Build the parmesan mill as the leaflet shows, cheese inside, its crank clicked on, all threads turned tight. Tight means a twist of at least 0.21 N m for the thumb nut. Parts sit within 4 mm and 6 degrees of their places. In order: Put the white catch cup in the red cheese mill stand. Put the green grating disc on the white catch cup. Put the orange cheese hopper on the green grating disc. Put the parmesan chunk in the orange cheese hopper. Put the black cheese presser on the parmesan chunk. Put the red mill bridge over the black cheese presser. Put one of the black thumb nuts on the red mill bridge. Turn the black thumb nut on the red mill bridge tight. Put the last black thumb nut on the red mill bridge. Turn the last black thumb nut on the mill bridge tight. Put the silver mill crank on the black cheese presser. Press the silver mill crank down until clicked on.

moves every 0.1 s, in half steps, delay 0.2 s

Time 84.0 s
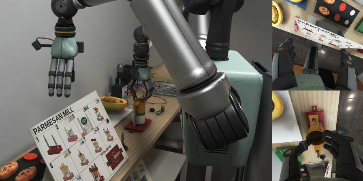C518 R510634655503600497593496463037t500474644i523525646m500528646r477524646e562523619 L448577509500600501507499600126t500576645i523426647m500426647r477426647e498498445

R496506498
R496506500t500492502
R499506502t500491502
R500506504t500490502
R500506504t500489502
R501504507
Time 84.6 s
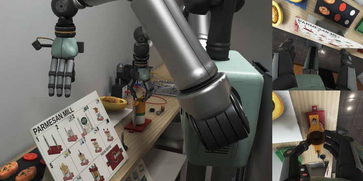C518 R510634655503600497593497463035t500475644i523525646m500527646r477524646e562524619 L448577509500600501507499600126t500576645i523426647m500426647r477426647e498498446

R501504507t500488502
R501500507t500487503m500499501
R499496506
R498496504t500486503
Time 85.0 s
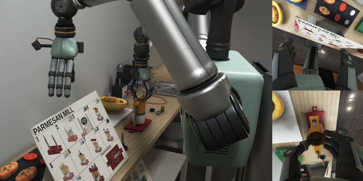C518 R510634656503600497593496463034t500475644i523525646m500527646r477524646e562524619 L447577509500600501507499600126t500576645i523426647m500426647r477426647e498498446

hold
Rt500486502
hold
R501498498500500500500
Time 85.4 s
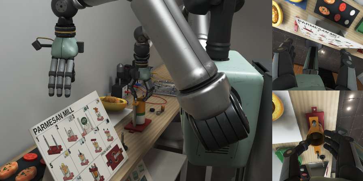C518 R510633656503600497593496463035t500473644i523525646m500526647r477524646e562524619 L448577509500600501507499600126t500576645i523426647m500426647r477426647e498498446

Rt500486502
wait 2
Rt500487501m500501499r500501500
Rt500483500i500505500m500505499r500506500
Rt500478500i500509501m500508500r500510501
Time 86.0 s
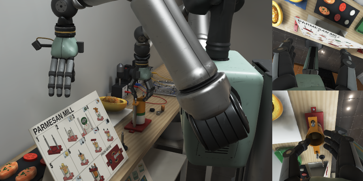C518 R511633656504600497593495463037t500471645i523525646m500526647r477524646e562523619 L448577509500600501507499600126t500576645i523426647m500426647r477426647e498498446

Rt500473499i500512500m500511500r500512500
Rt500469498i500512500m500512500r500513500
R492500503t500464497i500512500m500512500r500512500
Rt500485499
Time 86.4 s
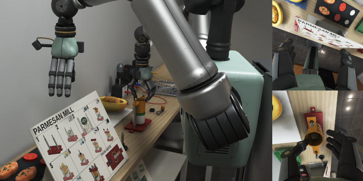C518 R511633656504600497593495463053t500465644i523535646m500535647r477534646e562523619 L448577509500600501507499600126t500576645i523426647m500426647r477426647e498498446

Rt500505501r500505500
Rt500513502
Rt500512502
hold
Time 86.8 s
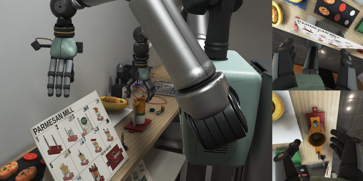C518 R510634656503600497593496463083t500444644i523544646m500545647r477544646e562524619 L447577509500600501507499600126t500576645i523426647m500426647r477426647e498498445

hold
Rt500502500
hold
hold
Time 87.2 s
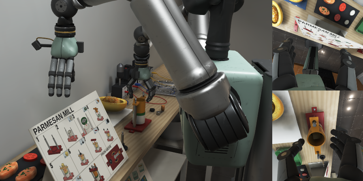C518 R510634656503600497593496463075t500452645i523544646m500545647r477545646e562523619 L447577509500600501507499600126t500576645i523426647m500426647r477426647e499498445

R497508496504500502500
R492520494507498503500
R495526496
R499524497
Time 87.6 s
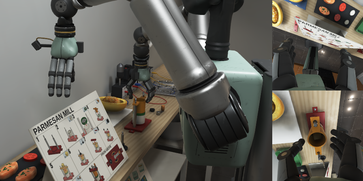C518 R509635656503600498593497463074t500453645i523544646m500545647r477545646e562524619 L447577509500600501507499600126t500576645i523426647m500426647r477426647e499498445

R501514498
hold
hold
hold
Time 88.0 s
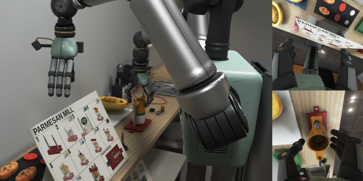C518 R509640656502600500593498464074t500453645i523544646m500545647r477545646e561527621 L447577509500600501507499600126t500576645i523426647m500426647r477426647e499498445

R504496497t500503500i500496500m500496500r500496500
R506496496500502500500t500507500i500493500m500493500r500493500
Rt500510500i500490500m500490500r500490500
Rt500511500i500489500m500489500r500489500
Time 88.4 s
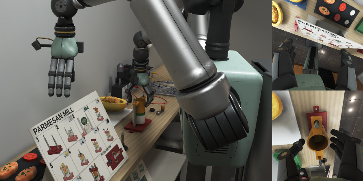C518 R509639656502600500593498464071t500454645i523543646m500543647r477543646e562526621 L447577509500600501507499600126t500576645i523426647m500426647r477426647e499498445

Rt500512500i500490500m500489500r500489500
Rt500503500i500499500m500499500r500499500
Rt500508498i500499499m500495499r500499499
Rt500514497i500497499m500491498r500497499
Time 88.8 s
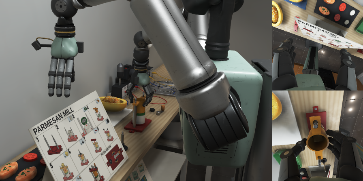C518 R509639656502600500593498463056t500463645i523531647m500536647r477531647e562526620 L447577509500600501507499600126t500576645i523426647m500426647r477426647e499498445

Rt500515496i500495499m500489498
R504496497t500517496i500492499m500484497r500492499
R504494497m500483497
R504494497
R504494497501500498500t500517496
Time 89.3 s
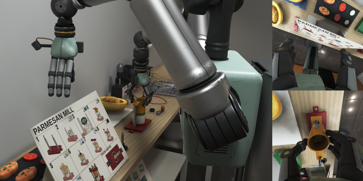C518 R509639656502600500593498463055t500465644i523530646m500538647r477530646e562526620 L447577509500600501507499600126t500576645i523426647m500426647r477426647e499498445

R504494497503500499500
R504496497505500498500
hold
R504496497503500499500
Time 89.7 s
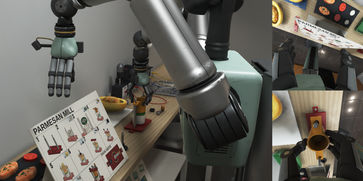C518 R509639656503600500593497463054t500465645i523529646m500537647r477529646e562526620 L447577509500600501507499600126t500576645i523426647m500426647r477426647e499498445

hold
hold
hold
R502498496
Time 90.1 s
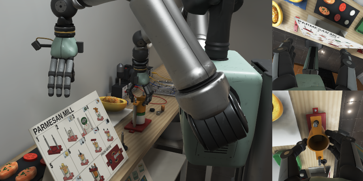C518 R509639656504600503593497463054t500465644i523529646m500537647r477529646e561525620 L447577509500600501507499600126t500576645i523426647m500426647r477426647e499498445

R501500498496498500500
R501502498495498502500
R502504501
R504502502497500501500
hold
